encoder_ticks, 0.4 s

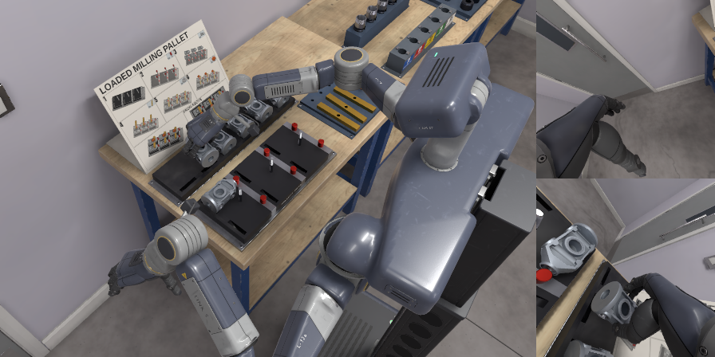R joints 18 81 -93 59 94 -43 -48, 651 -12 91, 34 -8 -94, 22 98 0, 48, tips 15 15 125, 24 79 125, 6 79 125, -10 42 56, -22 42 51. L joints 87 87 -60 107 72 -98 31, 403 439 272, -13 7 -99, -93 -35 10, 96, tips 15 12 123, 21 -106 124, 4 -106 125, -13 -107 122, -28 -104 102. Torso joints 615. Base. Camera -4 662 1215, 31 -50 -81, -83 -56 3
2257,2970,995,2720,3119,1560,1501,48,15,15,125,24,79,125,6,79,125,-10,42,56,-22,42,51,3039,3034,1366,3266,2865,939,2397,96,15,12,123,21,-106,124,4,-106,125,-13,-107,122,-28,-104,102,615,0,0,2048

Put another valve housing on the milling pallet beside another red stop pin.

2263,3075,889,2934,2844,1570,2095,34,19,57,110,22,56,121,5,56,118,-11,44,55,-22,42,50,3039,3034,1366,3265,2865,938,2396,96,15,12,123,21,-106,124,4,-106,125,-13,-107,122,-28,-104,102,615,0,0,2048
